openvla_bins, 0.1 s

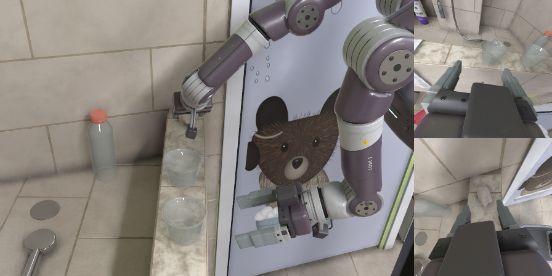R -53 -72 1209, -16 19 97, 98 -9 18, 61. L 71 159 846, -93 26 26, 8 -55 83, 94. Camera 1643, 3 -83 -56

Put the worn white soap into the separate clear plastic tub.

127 128 134 128 128 128 165 128 128 128 128 128 128 255
